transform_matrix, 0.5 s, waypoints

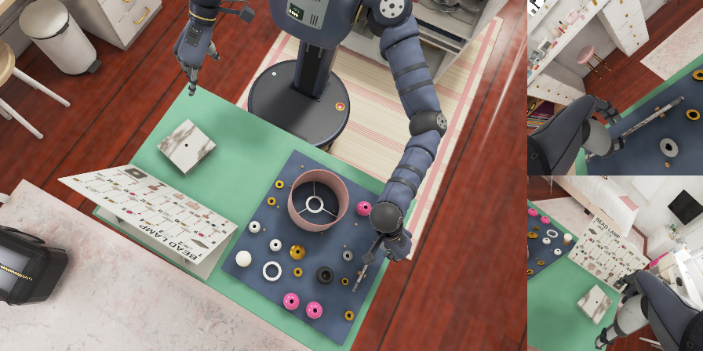R 498 -103 340, 0 0 -100, 100 0 0, 72, tips 15 -12 123, 16 105 124, 6 44 74, -10 40 66, -21 39 60. L 605 531 83, 0 -14 -99, -3 -99 14, 26, tips 15 -26 124, 24 -67 125, 6 -67 125, -10 -40 66, -21 -39 60. Base. Camera 858 274 1081, -26 -15 -95, -50 87 0
right matrix: 0.000 1.000 -0.001 0.498 1.000 0.000 0.000 -0.103 0.000 -0.001 -1.000 0.340; gripper: 0.072; thumb: 0.015 -0.012 0.123; index: 0.016 0.105 0.124; middle: 0.006 0.044 0.074; ring: -0.010 0.040 0.066; little: -0.021 0.039 0.060
left matrix: 1.000 -0.029 -0.003 0.605 -0.029 -0.990 -0.140 0.531 0.001 0.140 -0.990 0.083; gripper: 0.026; thumb: 0.015 -0.026 0.124; index: 0.024 -0.067 0.125; middle: 0.006 -0.067 0.125; ring: -0.010 -0.040 0.066; little: -0.021 -0.039 0.060
base: 0.000 0.000 0.000

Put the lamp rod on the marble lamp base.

right index: 0.015 0.106 0.124; middle: 0.006 0.043 0.075
left matrix: 1.000 -0.029 -0.003 0.602 -0.029 -0.990 -0.140 0.525 0.001 0.140 -0.990 0.035; index: 0.024 -0.067 0.126
